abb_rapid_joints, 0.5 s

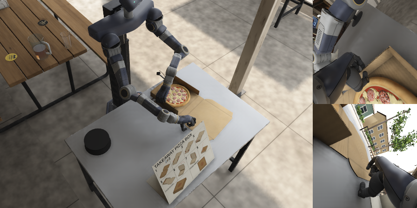R joints 16 56 -36 34 87 -45 -101, 750 -133 861, 57 12 -81, 31 89 34, 28, tips 16 17 107, 16 76 108, 6 44 74, -10 40 66, -21 39 60. L joints 10 56 -73 83 61 -62 -31, 467 -110 877, 20 0 -98, -1 100 0, 0, tips 18 -38 106, 20 -52 106, 6 -44 64, -10 -40 58, -21 -40 53. Torso joints 574. Base. Camera 1209 -1069 2389, -39 48 -79, 74 67 4
T_ROB_R: MoveAbsJ [16.4,55.8,-36.3,33.8,87.1,-44.6,-101.4], vmax, fine, tool0;
T_ROB_R: g_MoveTo 28.0;
T_ROB_R: Set_thumb [16.3,16.8,106.7];
T_ROB_R: Set_index [16.1,76.1,107.6];
T_ROB_R: Set_middle [6.3,43.5,74.1];
T_ROB_R: Set_ring [-9.8,40.3,66.0];
T_ROB_R: Set_little [-21.1,38.6,59.8];
T_ROB_L: MoveAbsJ [10.5,55.8,-72.7,82.5,60.8,-61.9,-31.4], vmax, fine, tool0;
T_ROB_L: g_MoveTo 0.0;
T_ROB_L: Set_thumb [18.0,-38.2,105.9];
T_ROB_L: Set_index [19.8,-52.5,105.6];
T_ROB_L: Set_middle [6.4,-44.0,64.4];
T_ROB_L: Set_ring [-9.7,-40.3,58.3];
T_ROB_L: Set_little [-21.4,-40.3,52.8];
Set_torso [574.2];
Set_base [0.0,0.0,0.0];

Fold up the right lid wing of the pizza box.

T_ROB_R: MoveAbsJ [16.4,55.7,-36.3,33.9,87.0,-44.6,-101.3], vmax, fine, tool0;
T_ROB_R: Set_thumb [16.2,16.9,106.6];
T_ROB_R: Set_index [16.0,76.0,107.6];
T_ROB_R: Set_middle [6.3,43.6,74.2];
T_ROB_R: Set_ring [-10.1,39.9,65.6];
T_ROB_R: Set_little [-20.8,38.6,59.8];
T_ROB_L: MoveAbsJ [10.7,57.0,-71.7,83.9,61.4,-63.6,-30.5], vmax, fine, tool0;
T_ROB_L: Set_thumb [20.0,-56.2,93.9];
T_ROB_L: Set_index [22.4,-37.6,96.1];
T_ROB_L: Set_middle [6.4,-45.0,62.4];
T_ROB_L: Set_ring [-10.6,-42.0,56.0];
T_ROB_L: Set_little [-21.7,-42.1,50.7];
Set_base [0.0,-0.1,0.0];
